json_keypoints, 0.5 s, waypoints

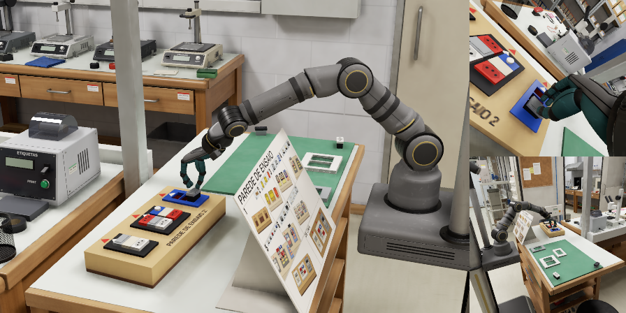R 612 196 104, 2 1 -100, 99 -10 2, 11, tips 13 28 104, 18 51 105, 3 52 105. Base. Camera 19 1576 793, 30 -88 -38, -95 -32 0
{"arm": {"points": [609.7, 194.9, 224.4, 596.3, 197.1, 104.2, 627.1, 194.0, 104.7], "thumb": [12.6, 27.6, 104.2], "index": [17.9, 50.8, 105.2], "middle": [3.3, 51.6, 105.4]}, "base": [0.0, 0.0, 0.000]}

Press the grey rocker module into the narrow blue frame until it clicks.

{"arm": {"points": [609.6, 194.7, 224.1, 601.9, 196.7, 103.9, 621.8, 194.7, 104.3], "thumb": [13.8, 39.7, 100.5], "index": [17.2, 42.2, 102.9], "middle": [3.3, 45.2, 103.8]}, "base": [0.0, 0.1, 0.000]}
